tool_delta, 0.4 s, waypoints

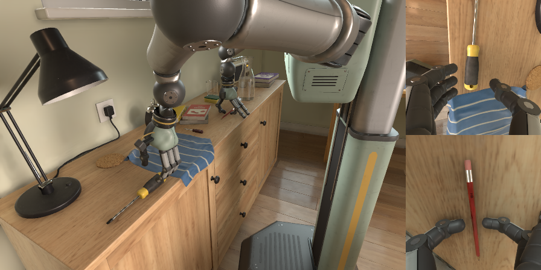R 108 444 1181, 0 100 -1, 86 0 -51, 24, tips 0 -21 128, 23 102 129, 0 20 130, -23 100 132. L -158 366 573, -30 95 8, -81 -30 51, 53, tips 0 36 145, 23 -34 146, 0 -34 147, -23 -34 146. Base. Camera 667, -2 43 90, 100 6 0

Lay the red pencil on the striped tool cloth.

R501501504500500500489t500505499i500494505m500492497r500496503 L499501500500500500499t500500500i500501500m500500500 B500499500
